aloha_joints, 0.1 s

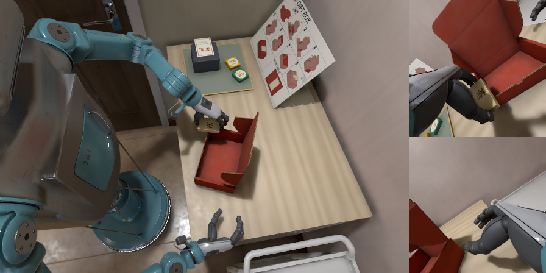R joints 5 39 -27 98 -32 -1 148, 505 -191 893, 44 87 -25, 89 -45 0, 48, tips 15 15 125, 22 78 126, 4 79 126. L joints 46 37 -54 118 29 -82 47, 473 133 934, 0 0 -100, -97 24 0, 76, tips 15 -2 125, 21 -93 126, 4 -93 125. Torso joints 347. Base. Camera 413 -300 1704, 5 45 -89, 100 -9 1
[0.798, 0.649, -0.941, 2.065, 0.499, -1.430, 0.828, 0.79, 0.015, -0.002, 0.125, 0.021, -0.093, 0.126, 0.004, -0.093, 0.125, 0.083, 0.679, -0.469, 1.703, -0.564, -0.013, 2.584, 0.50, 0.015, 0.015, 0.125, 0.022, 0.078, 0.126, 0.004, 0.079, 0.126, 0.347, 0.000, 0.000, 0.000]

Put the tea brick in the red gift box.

[0.854, 0.495, -0.992, 1.959, 0.469, -1.447, 0.795, 0.64, 0.015, -0.017, 0.125, 0.021, -0.084, 0.127, 0.004, -0.086, 0.125, 0.083, 0.679, -0.469, 1.703, -0.563, -0.013, 2.584, 0.50, 0.015, 0.015, 0.124, 0.021, 0.079, 0.126, 0.004, 0.078, 0.126, 0.347, 0.000, 0.000, 0.000]
